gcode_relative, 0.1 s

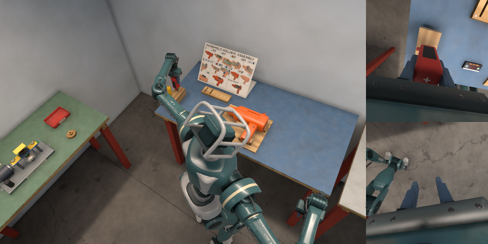R 302 -389 157, 0 0 -100, 52 -85 0, 38. L 165 764 182, 0 0 -100, 51 -86 0, 42. Base. Camera -237 -529 1471, 18 58 -80, 89 -44 -12

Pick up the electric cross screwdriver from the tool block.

T2 G91 G1 X0.0 Y0.0 Z0.0 A0.0 B0.0 C0.0 S31.9
